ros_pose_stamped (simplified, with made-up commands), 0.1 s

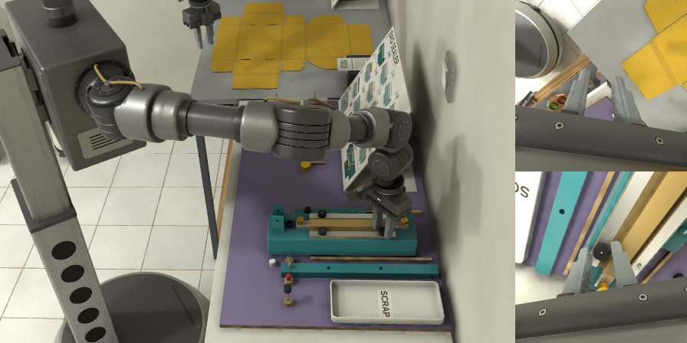R 545 -537 897, 0 0 -100, -14 99 0, 26. L 510 340 985, 0 0 -100, 99 11 0, 28. Base. Camera -154 -1331 1973, 33 68 -65, 88 -48 -6
right_pose: {position: {x: 0.5451, y: -0.5373, z: 0.8972}, orientation: {x: 0.069, y: -0.998, z: 0.000, w: 0.000}}
right_gripper: {position: 0.0256}
left_pose: {position: {x: 0.5103, y: 0.3402, z: 0.9847}, orientation: {x: 0.666, y: 0.746, z: 0.001, w: 0.000}}
left_gripper: {position: 0.0284}
base: {forward: 0.0000, left: 0.0000, turn_left: 0.000}

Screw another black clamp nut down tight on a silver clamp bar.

right_pose: {position: {x: 0.5454, y: -0.5370, z: 0.8975}, orientation: {x: 0.310, y: -0.951, z: 0.000, w: 0.000}}
left_pose: {position: {x: 0.5104, y: 0.3405, z: 0.9847}, orientation: {x: 0.666, y: 0.746, z: 0.001, w: 0.000}}
